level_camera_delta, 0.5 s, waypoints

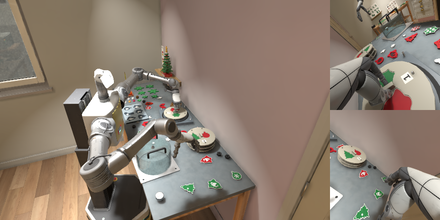R 78 761 823, 0 100 0, 92 0 40, 104, tips 9 -10 133, 25 112 135, 6 113 135, -11 113 131. L 61 970 1570, 0 100 -6, -15 6 99, 3, tips 16 -37 133, 18 -65 135, 7 -48 68, -11 -46 60. Base. Camera 1845, -2 52 85, 100 3 0

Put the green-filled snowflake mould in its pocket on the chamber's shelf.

R500500500t500500500i500500500m500500500r500500500 L499494500500500500511t499509501i499492500m500501511r500503511
